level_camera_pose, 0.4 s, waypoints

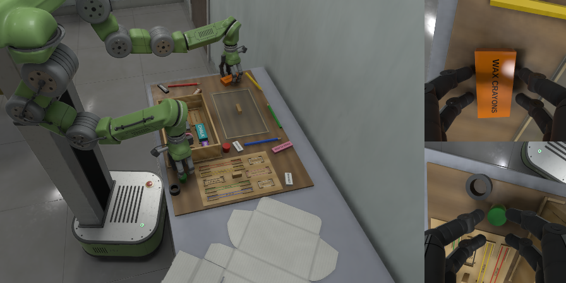R -107 889 667, 4 100 -8, -48 9 87, 24, tips 18 -20 147, 18 20 147, -18 20 147, -18 -20 146. L 90 935 1254, 5 100 -7, 54 -9 -84, 55, tips 19 36 147, 18 -36 146, -18 -36 147, -18 36 146. Base. Camera 964, 0 74 67, 100 0 0
R473722417504600492452509587024t500500500i500500500m500500500r500500500 L523734564505600493554491416055t500500500i500500500m500500500r500500500 B500500500

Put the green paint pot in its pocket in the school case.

R473722417504600492452509587025 L523734564505600493554491416044t500495500i500505500m500505500r500495500
